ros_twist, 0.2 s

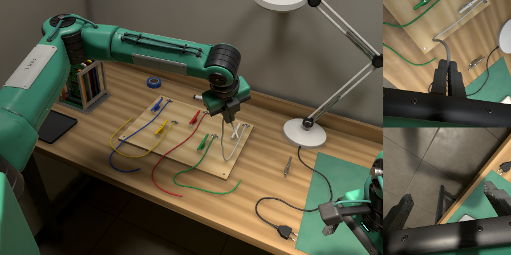R 634 -9 1068, 0 0 -100, 3 100 0, 110. L 621 442 1034, 31 21 -93, 95 1 32, 4. Camera 256 -170 1581, 30 71 -64, 94 -34 6

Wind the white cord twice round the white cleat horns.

right_twist: {linear: {x: -0.003, y: 0.000, z: 0.002}, angular: {x: 0.00, y: 0.00, z: 0.00}}
right_gripper: {position: 0.110}
left_twist: {linear: {x: -0.115, y: 0.203, z: -0.027}, angular: {x: 0.37, y: -0.02, z: -0.62}}
left_gripper: {position: 0.000}
